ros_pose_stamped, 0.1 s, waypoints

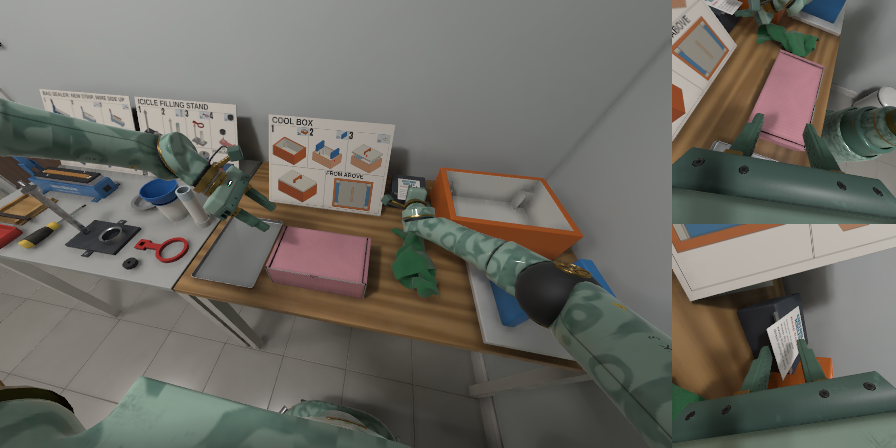R 754 -115 83, 91 0 -42, 42 0 91, 36. L 476 249 203, 10 -67 -74, -99 -16 1, 56. Base. Head 11 49. Camera 152 16 588, 65 13 -75, 20 -98 0
right_pose: {position: {x: 0.7541, y: -0.1149, z: 0.0828}, orientation: {x: 0.597, y: 0.593, z: 0.382, w: 0.383}}
right_gripper: {position: 0.0361}
left_pose: {position: {x: 0.4763, y: 0.2485, z: 0.2027}, orientation: {x: 0.709, y: -0.605, z: 0.274, w: 0.238}}
left_gripper: {position: 0.0556}
base: {forward: 0.0000, left: 0.0000, turn_left: 0.000}
head: {pan: 0.199, tilt: 0.849}

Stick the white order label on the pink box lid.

right_pose: {position: {x: 0.7542, y: -0.1150, z: 0.0891}, orientation: {x: 0.597, y: 0.593, z: 0.382, w: 0.383}}
right_gripper: {position: 0.0003}
left_pose: {position: {x: 0.4755, y: 0.2478, z: 0.2031}, orientation: {x: 0.709, y: -0.605, z: 0.274, w: 0.238}}
base: {forward: 0.0000, left: 0.0006, turn_left: 0.001}
head: {pan: 0.207, tilt: 0.850}
